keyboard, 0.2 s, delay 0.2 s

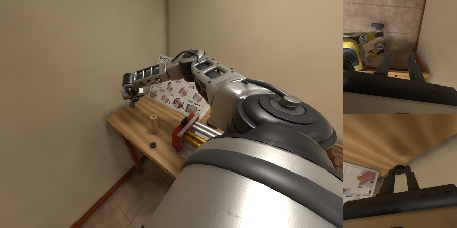R -227 407 588, -21 82 54, -93 0 -36, 25. L -385 59 -59, 0 100 0, -67 0 74, 37. Base. Head -52 42. Camera 1326, 0 67 74, 100 0 0

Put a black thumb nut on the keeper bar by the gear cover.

R> r6 s13 k1 q4 l1 x10
